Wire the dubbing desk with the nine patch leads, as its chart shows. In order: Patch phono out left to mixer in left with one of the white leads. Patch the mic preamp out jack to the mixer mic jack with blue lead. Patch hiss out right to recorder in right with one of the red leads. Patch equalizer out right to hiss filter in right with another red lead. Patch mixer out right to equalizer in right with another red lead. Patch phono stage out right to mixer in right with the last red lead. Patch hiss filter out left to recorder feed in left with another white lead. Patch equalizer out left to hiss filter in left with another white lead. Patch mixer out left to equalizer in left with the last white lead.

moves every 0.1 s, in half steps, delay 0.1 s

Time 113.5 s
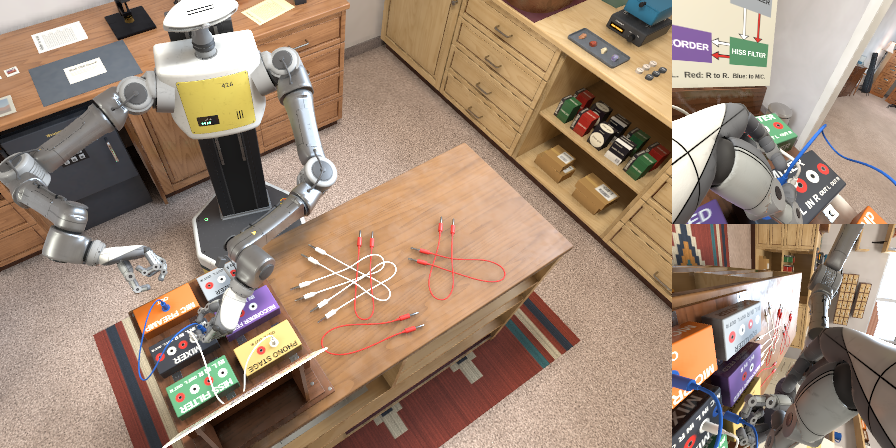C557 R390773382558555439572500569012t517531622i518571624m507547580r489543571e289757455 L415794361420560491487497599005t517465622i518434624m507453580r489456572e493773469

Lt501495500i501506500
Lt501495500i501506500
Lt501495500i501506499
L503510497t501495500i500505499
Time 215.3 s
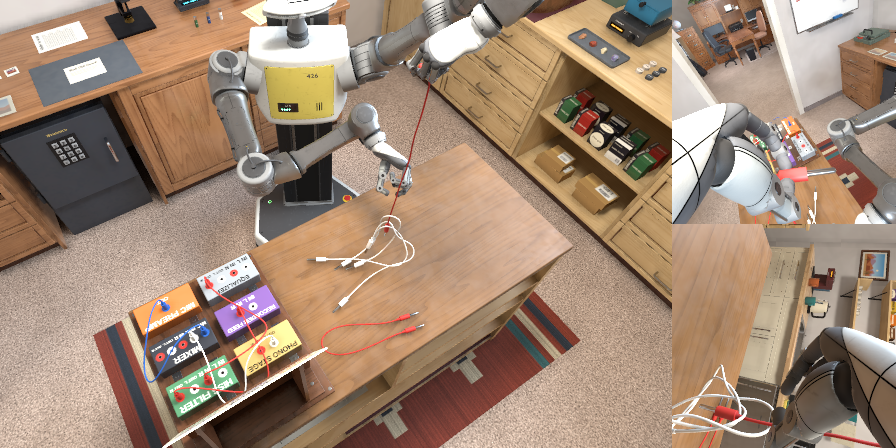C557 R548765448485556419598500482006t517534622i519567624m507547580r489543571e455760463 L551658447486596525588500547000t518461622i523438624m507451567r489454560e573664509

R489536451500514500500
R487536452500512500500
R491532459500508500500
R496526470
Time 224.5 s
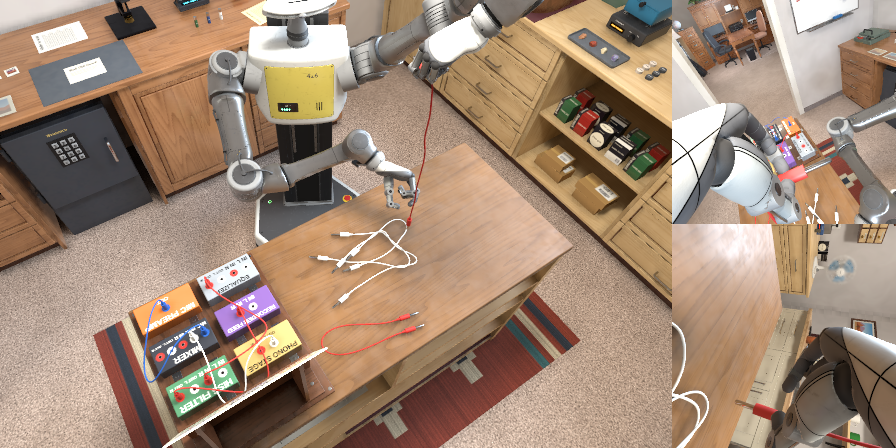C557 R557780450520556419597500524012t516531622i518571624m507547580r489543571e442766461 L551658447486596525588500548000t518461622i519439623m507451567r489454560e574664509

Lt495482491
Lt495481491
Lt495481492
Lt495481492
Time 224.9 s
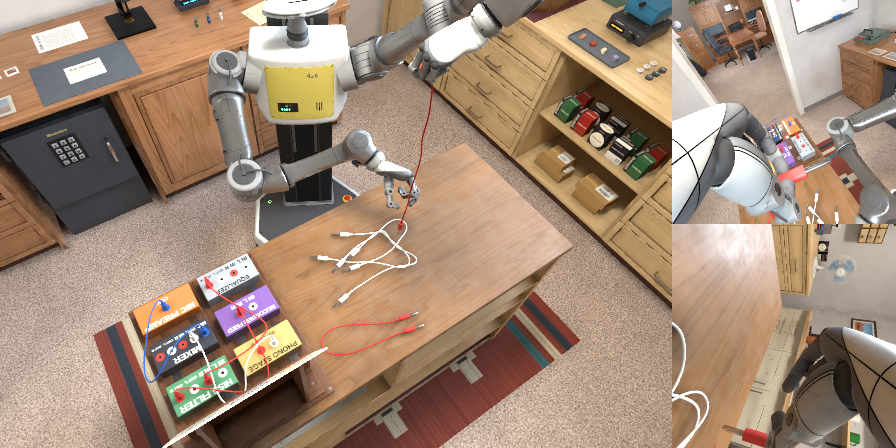C557 R557780450520556419597500524012t516531622i518571624m507547580r489543571e442766461 L551658447486596525588500548000t518461622i519439623m507451567r489454560e574664509

Lt495481491
Lt495481491i503516491
Lt495481491
Lt495481491
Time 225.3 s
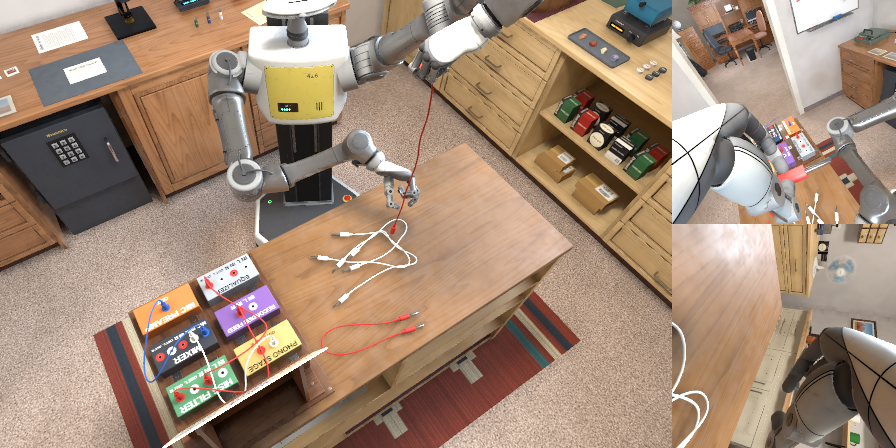C557 R557780450520556419597500524012t516531622i518571624m507547580r489543571e442766461 L551658447486596525588500548000t518462622i519439623m507451567r489454560e574664509

Lt495481491
Lt495481491
Lt495481491
Lt495481491
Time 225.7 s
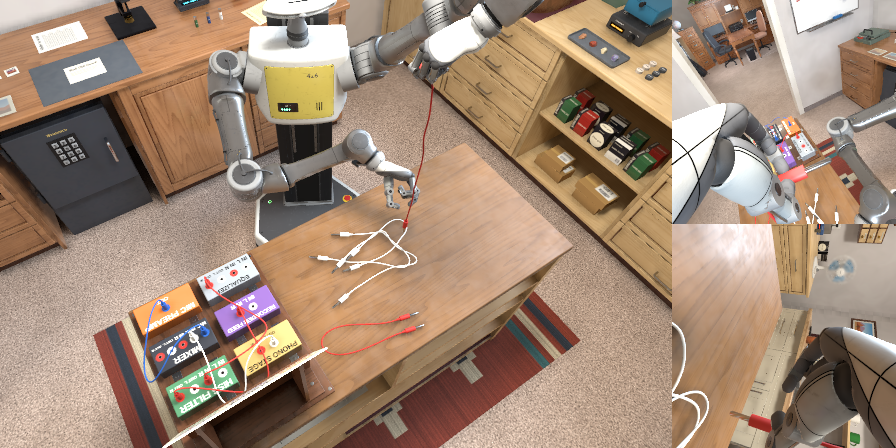C557 R557780450520556419597500524012t516531622i518571624m507547580r489543571e442766461 L551658447486596525588500548000t518462622i519439623m507451567r489454560e574664509

Lt495481491
Lt495481491
Lt495481491
Lt495481491
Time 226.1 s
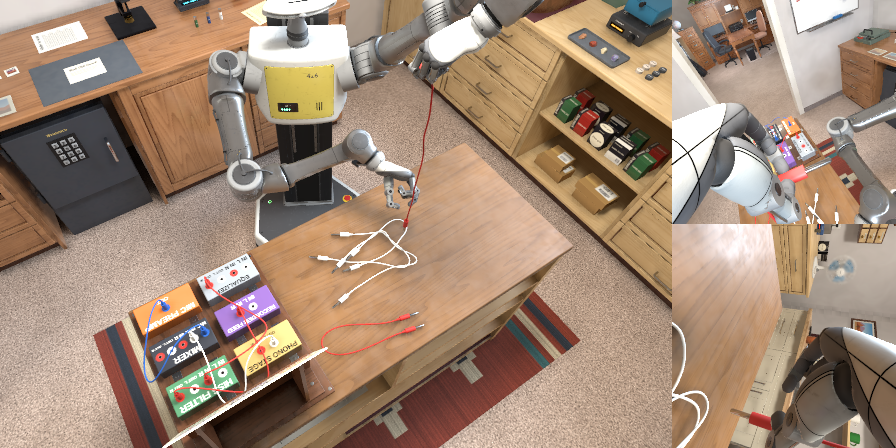C557 R557780450520556419597500524012t516531622i518571624m507547580r489543571e442766461 L551658447486596525588500548000t518462622i519439623m507451567r489454560e574664509

Lt495481491
Lt495481491
Lt495481491
Lt495481491
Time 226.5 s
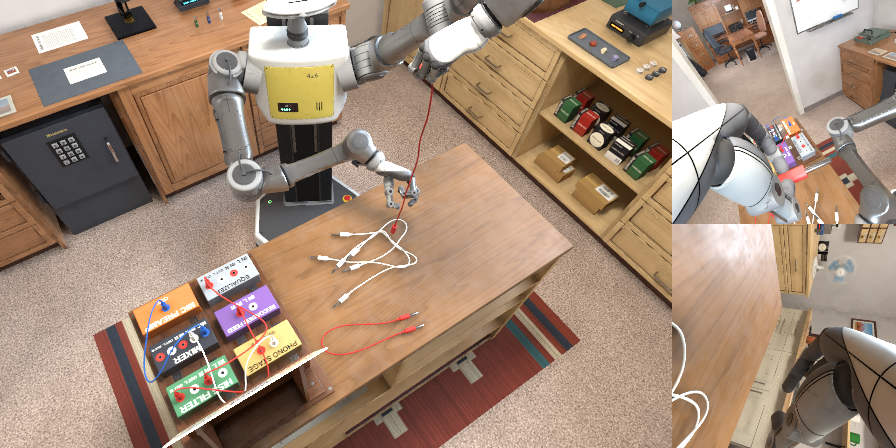C557 R557780450520556419597500524012t516531622i518571624m507547580r489543571e442766461 L551658447486596525588500548000t518462622i519439623m507451567r489454560e574664509

Lt495481491
Lt494481491
Lt494481491
Lt494481491
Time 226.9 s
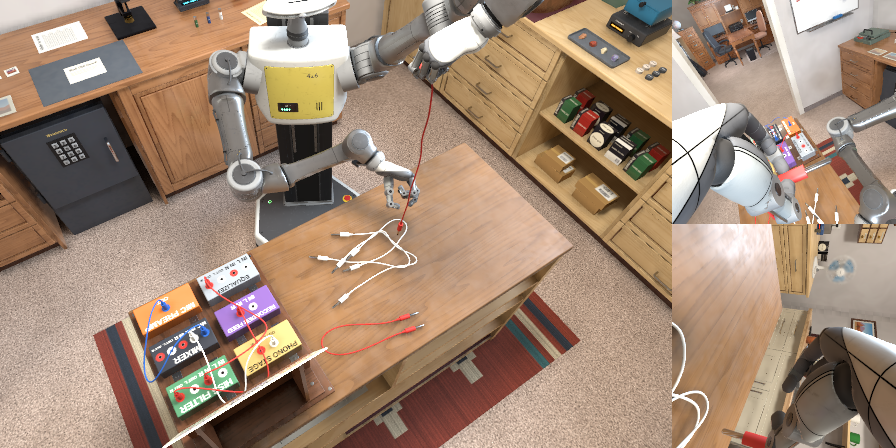C557 R557780450520556419597500524012t516531622i518571624m507547580r489543571e442766461 L551658447486596525588500548000t518462622i519439623m507451567r489454560e574664509

Lt494481491
Lt494481491
Lt494481491
Lt494481491
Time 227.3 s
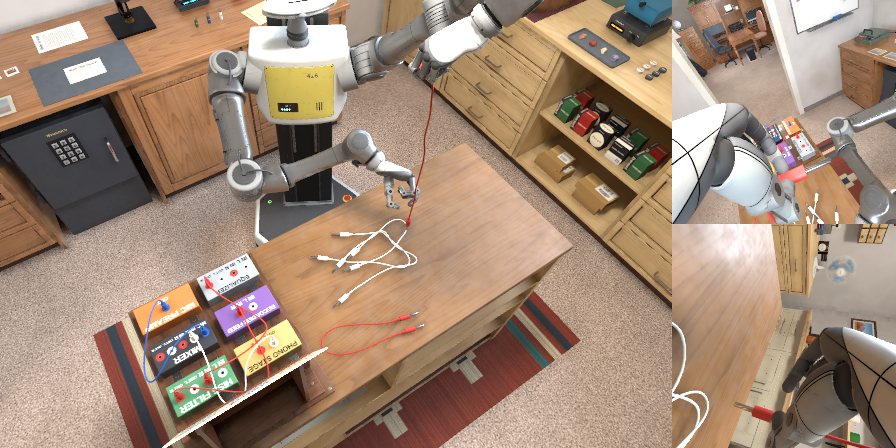C557 R557780450520556419597500524012t516531622i518571624m507547580r489543571e442766461 L551658447486596525588500548000t518462622i519439623m507451567r489454560e574664509

Lt494481491
Lt494481491
Lt494481491
Lt494481491
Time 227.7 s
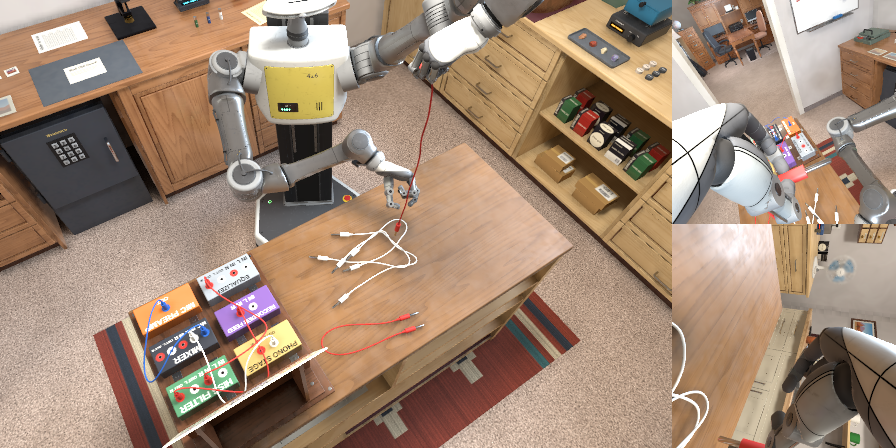C557 R557780450520556419597500524012t516531622i518571624m507547580r489543571e442766461 L551658447486596525588500548000t518462622i519439623m507451567r489454560e574664509

Lt494481491
Lt494481491
Lt494481491
Lt494481491
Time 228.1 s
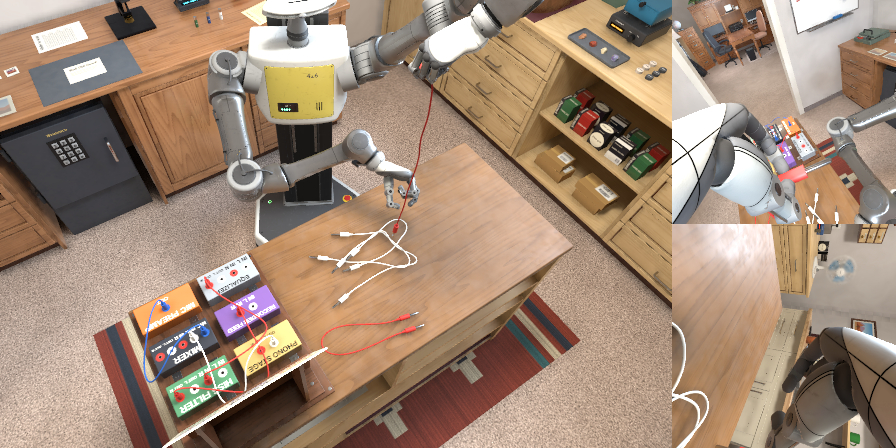C557 R557780450520556419597500524012t516531622i518571624m507547580r489543571e442766461 L551658447486596525588500548000t518462622i519439623m507451567r489454560e574664509

Lt494481491
Lt494482491
Lt494482491
Lt494481492
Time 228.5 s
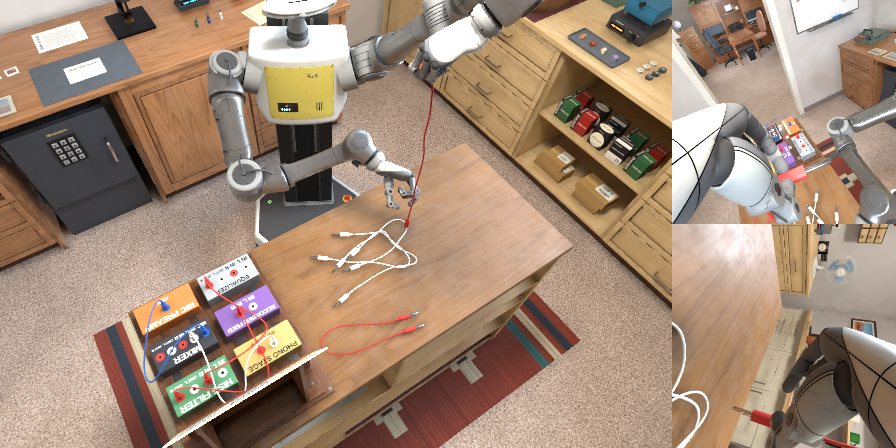C557 R557780450520556419597500524012t516531622i518571624m507547580r489543571e442766461 L551658447486596525588500548000t518462622i519439623m507451567r489454560e574664509

Lt494481492
Lt494481491
Lt494481491
Lt494481491
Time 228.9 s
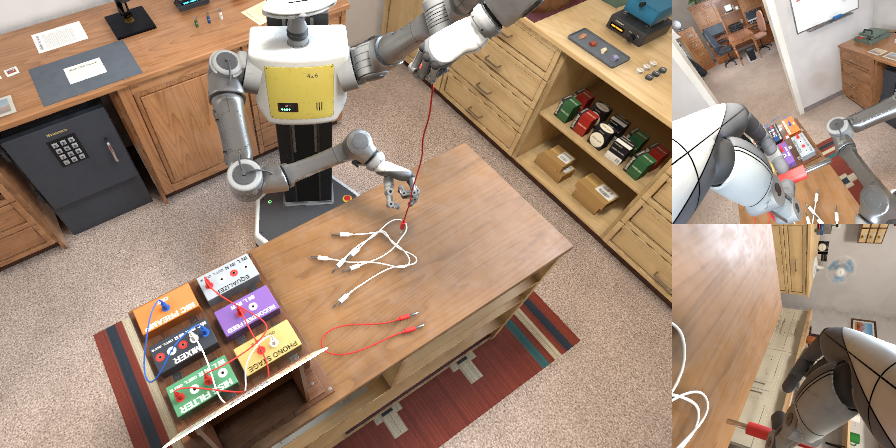C557 R557780450520556419597500524012t516531622i518571624m507547580r489543571e442766461 L551658447486596525588500548000t518462622i519439623m507451567r489454560e574664509

Lt494481491
Lt494481491
Lt494481491
Lt494481491
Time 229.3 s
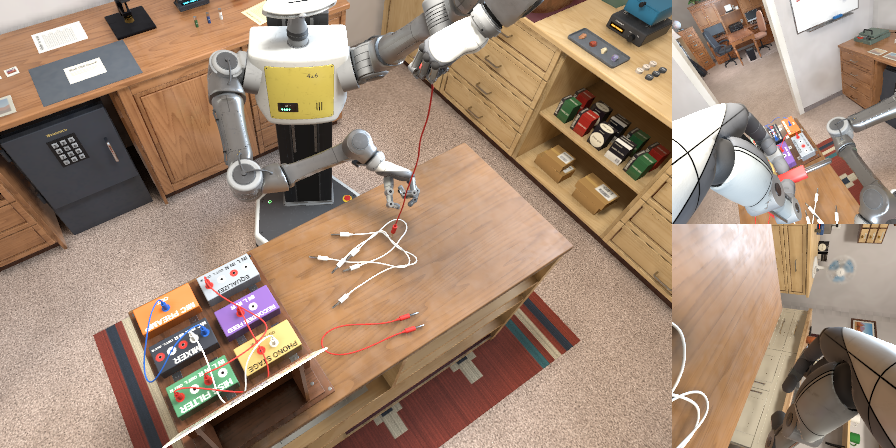C557 R557780450520556419597500524012t516531622i518571624m507547580r489543571e442766461 L551658447486596525588500548000t518462622i519439623m507451567r489454560e574664509

Lt494481491
Lt494481491
Lt494481491
Lt494481491
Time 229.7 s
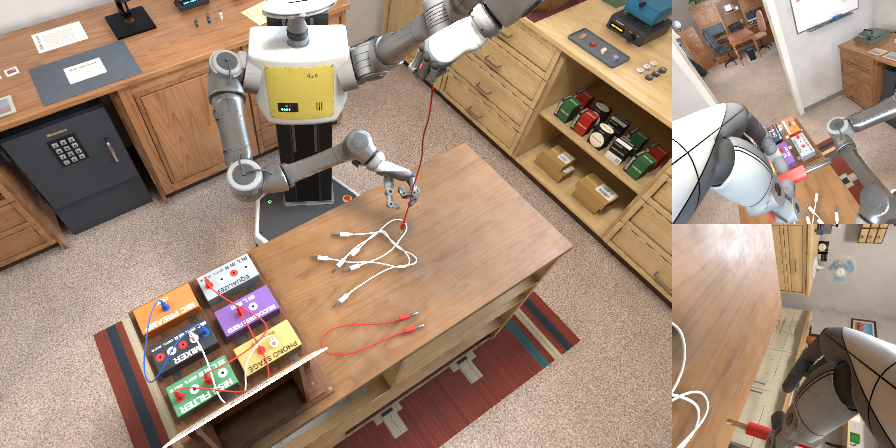C557 R557780450520556419597500524012t516531622i518571624m507547580r489543571e442766461 L551658447486596525588500548000t518462622i519439623m507451567r489454560e574664509

Lt494481491
Lt494481491
Lt494481491
Lt494481491
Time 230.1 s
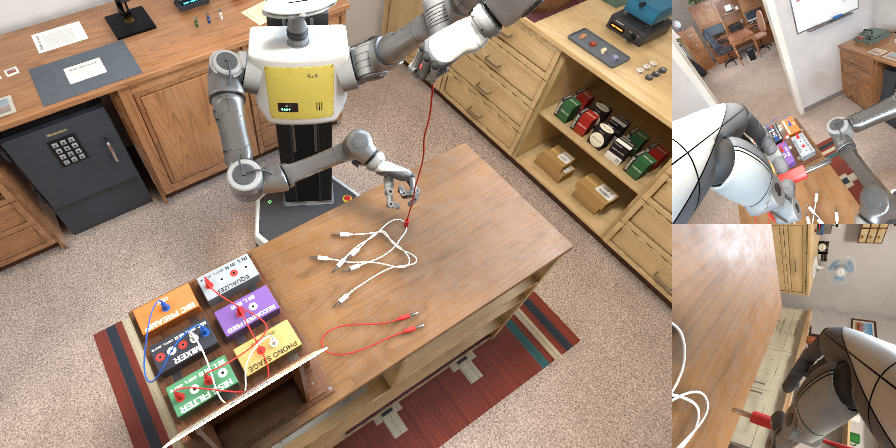C557 R557780450520556419597500524012t516531622i518571624m507547580r489543571e442766461 L551658447486596525588500548000t518462622i519439623m507451567r489454560e574664509

Lt494481491
Lt494481492
Lt494481492
Lt494481491
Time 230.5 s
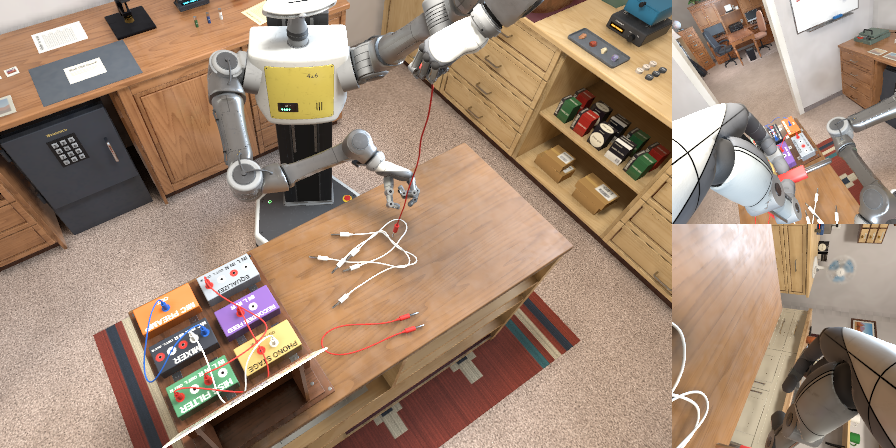C557 R557780450520556419597500524012t516531622i518571624m507547580r489543571e442766461 L551658447486596525588500548000t518462622i519439623m507451567r489454560e574664509

Lt494481491
Lt494481491
Lt494481491
Lt494481491
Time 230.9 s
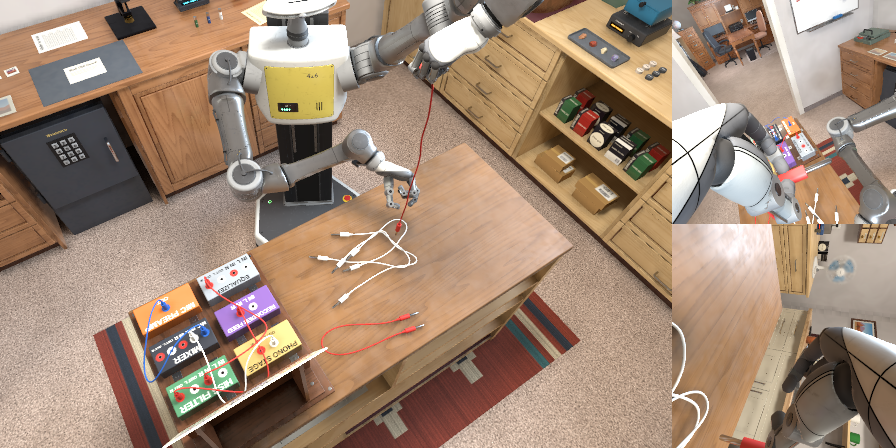C557 R557780450520556419597500524012t516531622i518571624m507547580r489543571e442766461 L551658447486596525588500548000t518462622i519439623m507451567r489454560e574664509

Lt494481491
Lt494481491
Lt494481491
Lt494481492
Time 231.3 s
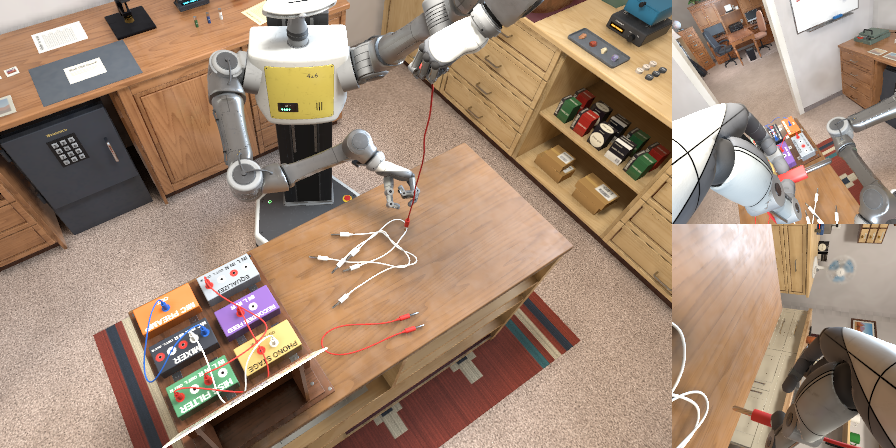C557 R557780450520556419597500524012t516531622i518571624m507547580r489543571e442766461 L551658447486596525588500548000t518462622i519439623m507451567r489454560e574664509

Lt494481492
Lt494481491
Lt494481491
Lt494481491
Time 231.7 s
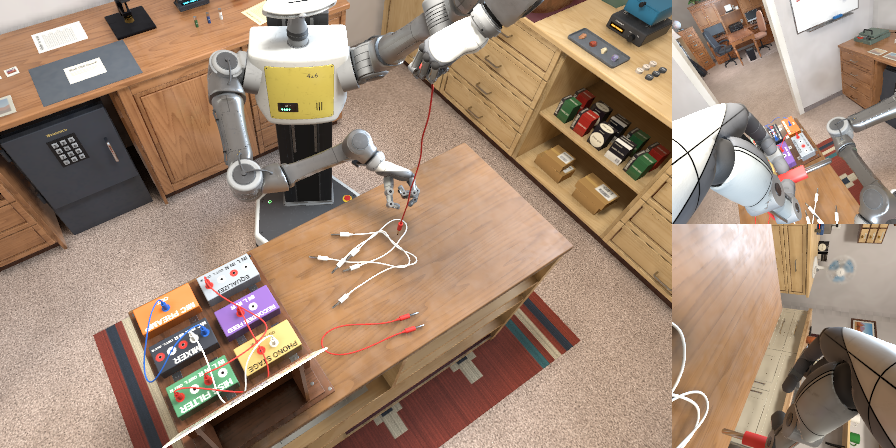C557 R557780450520556419597500524012t516531622i518571624m507547580r489543571e442766461 L551658447486596525588500548000t518462622i519439623m507451567r489454560e574664509

Lt494481491
Lt494481491
Lt494481491
Lt494481491
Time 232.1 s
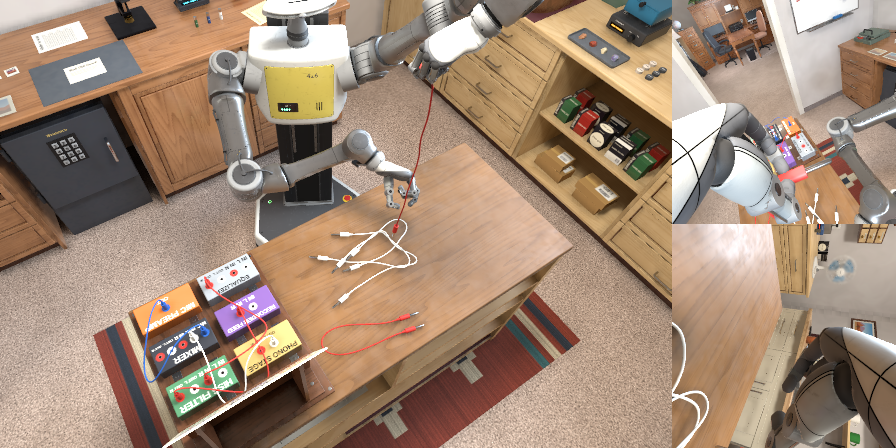C557 R557780450520556419597500524012t516531622i518571624m507547580r489543571e442766461 L551658447486596525588500548000t518462622i519439623m507451567r489454560e574664509

Lt494481492
Lt494481492
Lt494481491
Lt494481491
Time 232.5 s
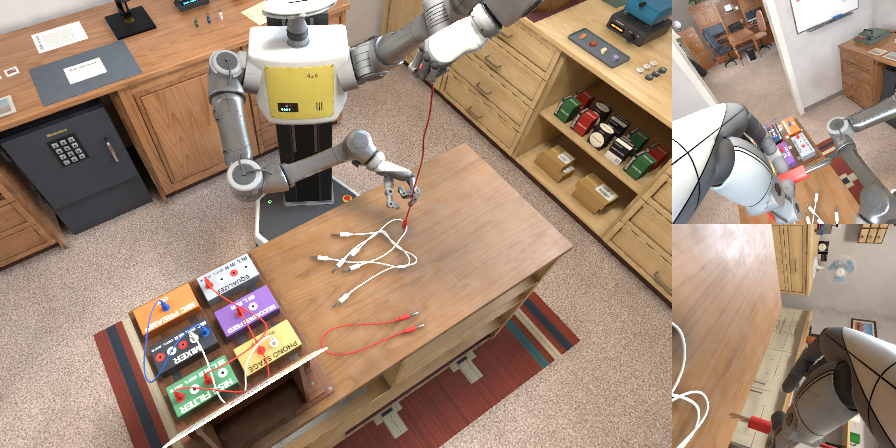C557 R557780450520556419597500524012t516531622i518571624m507547580r489543571e442766461 L551658447486596525588500548000t518462622i519439623m507451567r489454560e574664509

Lt494481491
Lt494481491
Lt494481491
Lt494481491
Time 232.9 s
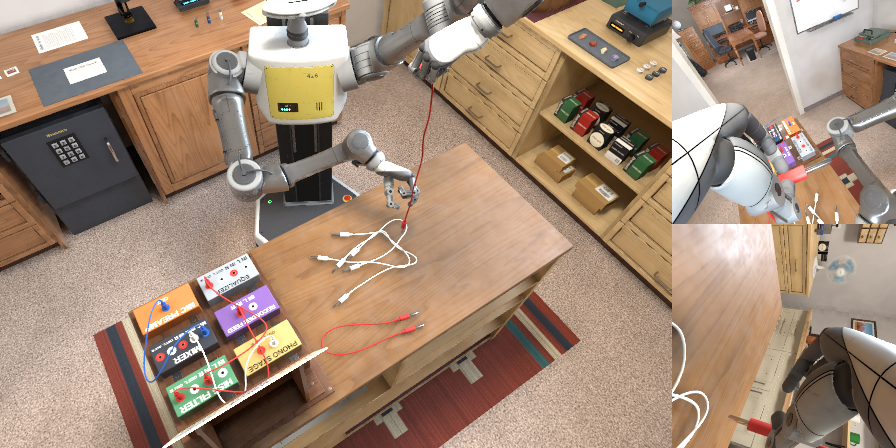C557 R557780450520556419597500524012t516531622i518571624m507547580r489543571e442766461 L551658447486596525588500548000t518462622i519439623m507451567r489454560e574664509

Lt494481492
Lt494481492
Lt494481491
Lt494481491
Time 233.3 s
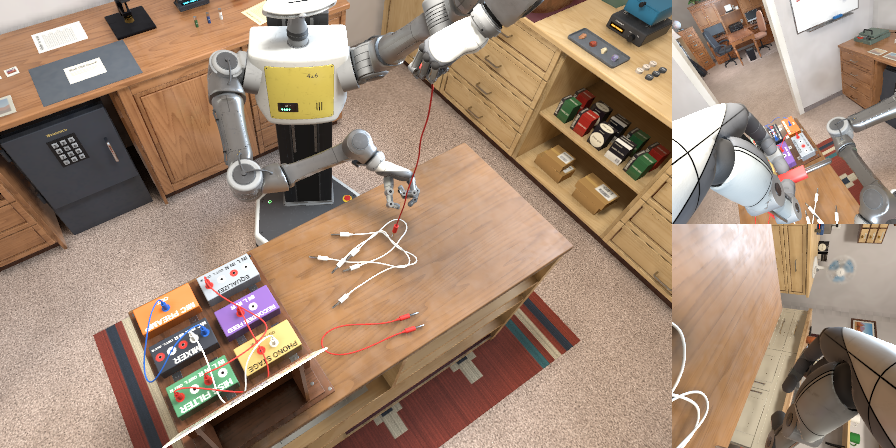C557 R557780450520556419597500524012t516531622i518571624m507547580r489543571e442766461 L551658447486596525588500548000t518462622i519439623m507451567r489454560e574664509

Lt494481491
Lt494481491
Lt494481491
Lt494481491
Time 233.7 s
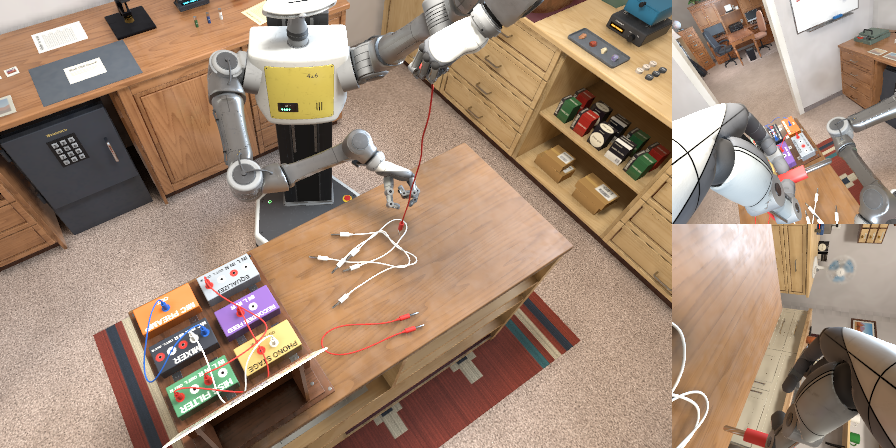C557 R557780450520556419597500524012t516531622i518571624m507547580r489543571e442766461 L551658447486596525588500548000t518462622i519439623m507451567r489454560e574664509

Lt494481492
Lt494481492
Lt494481491
Lt494481491
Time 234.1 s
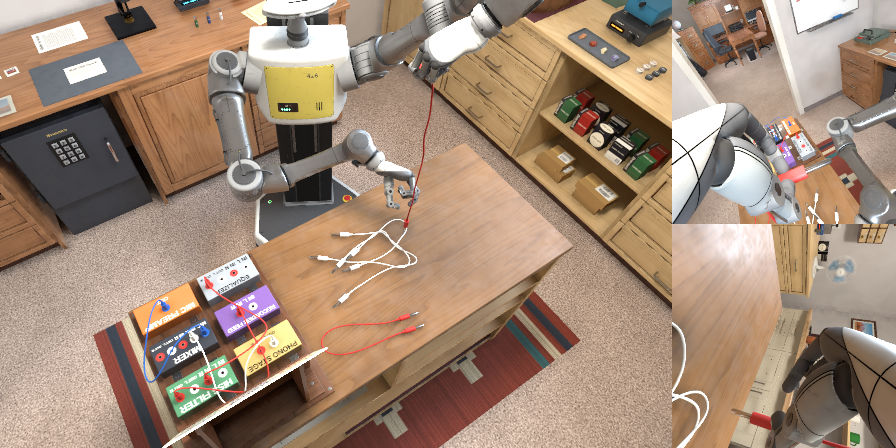C557 R557780450520556419597500524012t516531622i518571624m507547580r489543571e442766461 L551658447486596525588500548000t518462622i519439623m507451567r489454560e574664509

Lt494481491
Lt494481491
Lt494481491
Lt494481491
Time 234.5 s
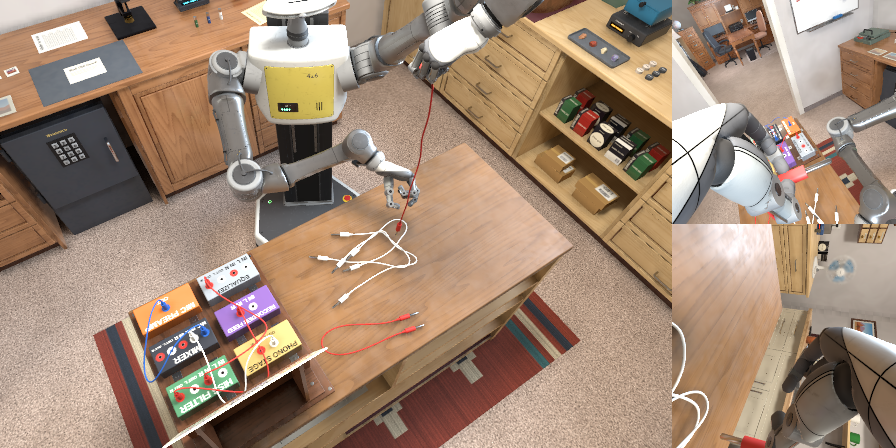C557 R557780450520556419597500524012t516531622i518571624m507547580r489543571e442766461 L551658447486596525588500548000t518462622i519439623m507451567r489454560e574664509

Lt494481492
Lt494481492
Lt494481491
Lt494481491
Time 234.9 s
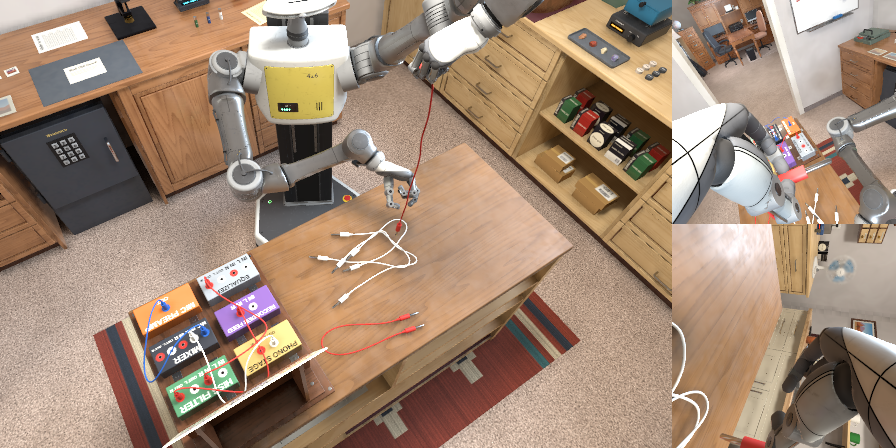C557 R557780450520556419597500524012t516531622i518571624m507547580r489543571e442766461 L551658447486596525588500548000t518462622i519439623m507451567r489454560e574664509

Lt494481491
Lt494481491
Lt494481491
Lt494481491
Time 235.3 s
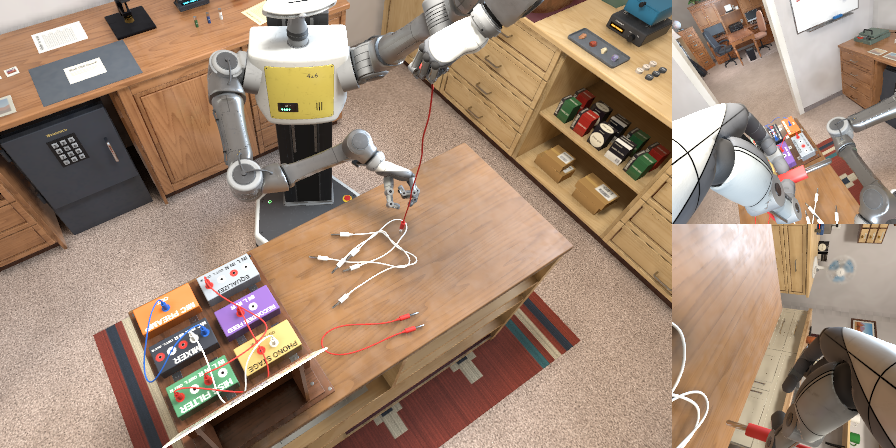C557 R557780450520556419597500524012t516531622i518571624m507547580r489543571e442766461 L551658447486596525588500548000t518462622i519439623m507451567r489454560e574664509

Lt494481492
Lt494481492
Lt494481491
Lt494481491
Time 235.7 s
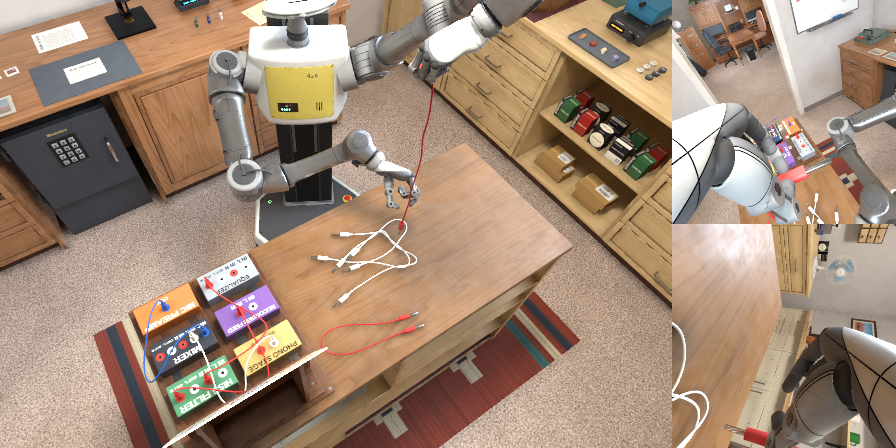C557 R557780450520556419597500524012t516531622i518571624m507547580r489543571e442766461 L551658447486596525588500548000t518462622i519439623m507451567r489454560e574664509

Lt494481491
Lt494481491
Lt494481491
Lt494481492
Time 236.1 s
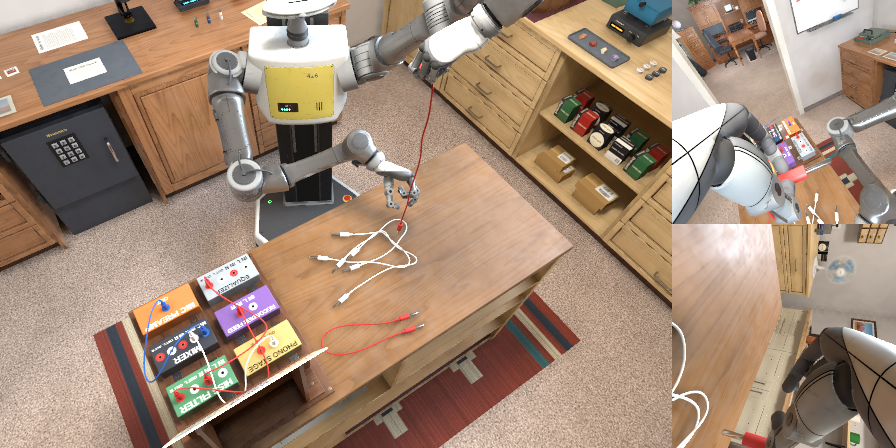C557 R557780450520556419597500524012t516531622i518571624m507547580r489543571e442766461 L551658447486596525588500548000t518462622i519439623m507451567r489454560e574664509

Lt494481492
Lt494481491
Lt494481491
Lt494481491
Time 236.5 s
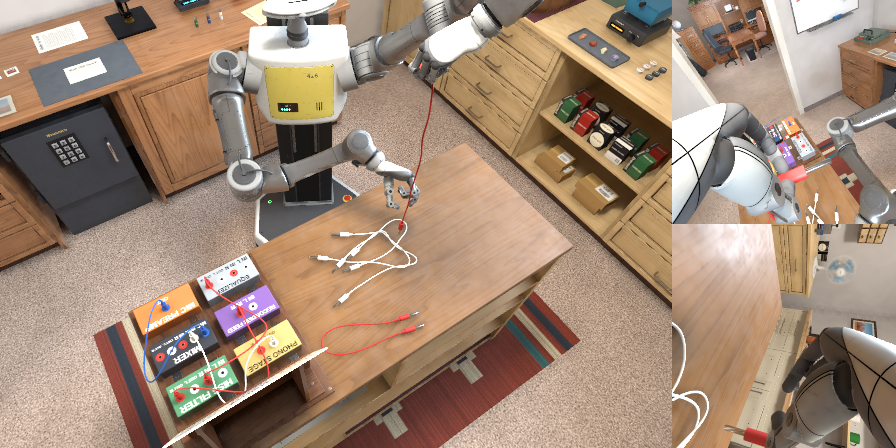C557 R557780450520556419597500524012t516531622i518571624m507547580r489543571e442766461 L551658447486596525588500548000t518462622i519439623m507451567r489454560e574664509

Lt494481491
Lt494481491
Lt494481492
Lt494481492
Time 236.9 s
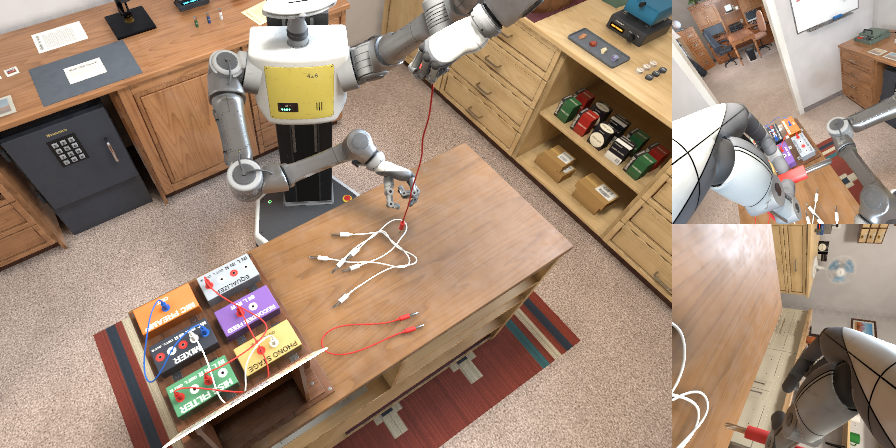C557 R557780450520556419597500524012t516531622i518571624m507547580r489543571e442766461 L551658447486596525588500548000t518462622i519439623m507451567r489454560e574664509

Lt494481491
Lt494481491
Lt494481491
Lt494481491
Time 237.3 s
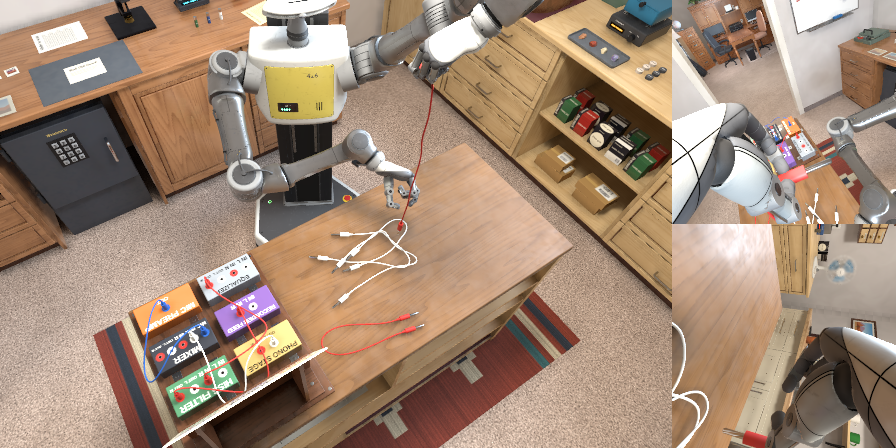C557 R557780450520556419597500524012t516531622i518571624m507547580r489543571e442766461 L551658447486596525588500548000t518462622i519439623m507451567r489454560e574664509

Lt494481491
R501502498 Lt494481492
R494502500500504500500 L486510487498502499500t494481492
R481502505500506500500 L466516474493504498500t494481491e502506491
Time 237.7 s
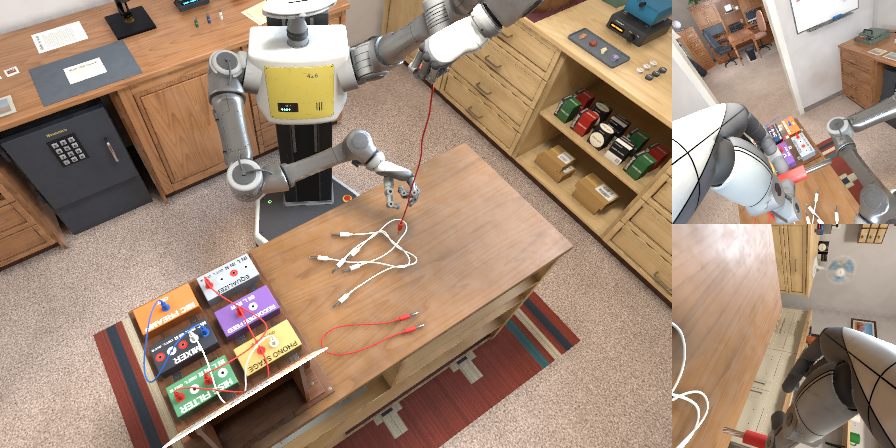C557 R557780450519556419597500523012t516531622i518571624m507547580r489543571e442766461 L550658447486596525588500547000t518462622i519439623m507451567r489454560e574664509

R459504502500512500500 L442522459486510493500t494481491e497512480
R439504497500520500500 L427520451479514489500t494481491e483510475
R422506487500524500500 L416520447474518488500t494481492e467502476
R413508477502526501500 L417520449473518491500t494481492e460496479
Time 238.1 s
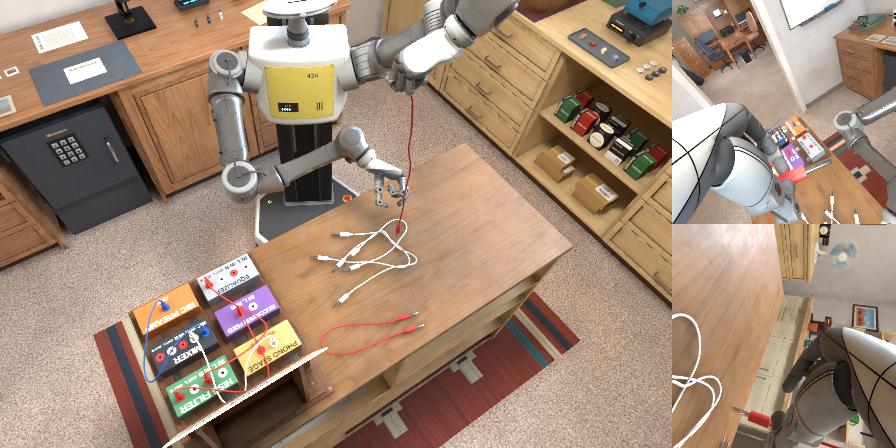C557 R544780450510555417599499512012t516531622i518571624m507547580r489543571e436769460 L536662437495599513592500539000t518462622i519439623m507451567r489454560e571667503

R410510465501528502500 L422522452473518492500t494481491e461496483
R413514458501528502500 L428522453475516492500t494481491e463496485
R416516454501528502500 L432526453476514494500t494481491e467496484
R415516450501528502500 L432528453476514494500t494481491e469500485
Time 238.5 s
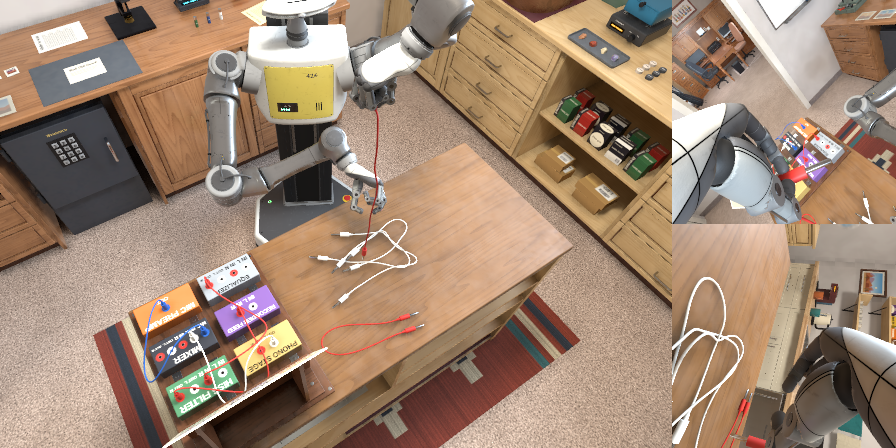C557 R525782443494556417600500493012t516531622i518571624m507547580r489543571e424771460 L520666427501600495596500527000t518462622i519439623m507451567r489454560e564667499

R416518447501528502500 L430534454476516494500t494481492e471504485
R420520446500528500500 L428538453474516494500t494481492e475504484
R425522449500528500500 L430548454474516496500t494481491e486508485
R435524455501526502500 L435558455475516498500t494481491e494512485
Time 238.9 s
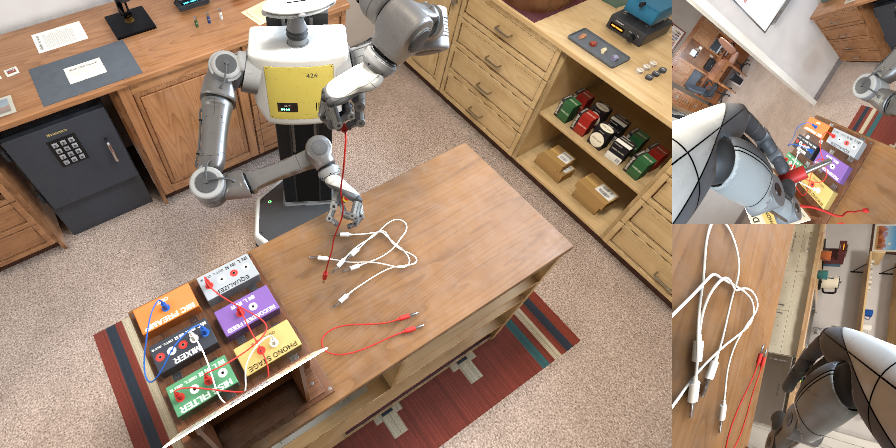C557 R507785433479556420597499474012t516531622i518571624m507547580r489543571e412774461 L504673418504597477599499516000t518462622i519439623m507451567r489454560e561669496

R449522464501522502500 L442570459475516498500t494481491
R462522473500518500500 L450578465477514500500t494481492
R475518482500512500500 L464572474484510500500t494481492
R487512491499508502500 L479556483t494481491
